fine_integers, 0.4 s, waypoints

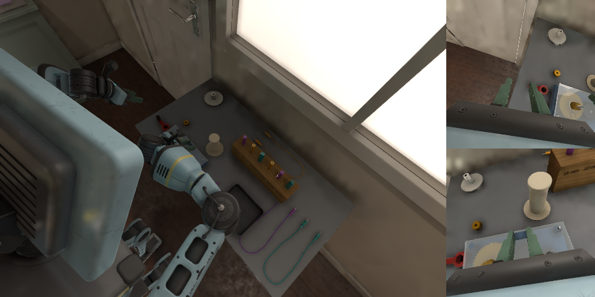R 533 99 842, 66 -6 -75, -9 -100 1, 24. L 506 375 931, 59 1 -81, 2 -100 0, 36. Base. Camera 345 -248 1574, 33 29 -90, 69 -73 2
53314,9895,84214,28987,-1265,11034,2357,50628,37451,93052,-29795,-295,-9717,3605,0,0,0

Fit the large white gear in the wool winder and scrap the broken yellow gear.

53314,9897,85413,28989,-1259,11032,29,50615,37311,93051,-29795,-295,-9716,3605,-3,-3,-1
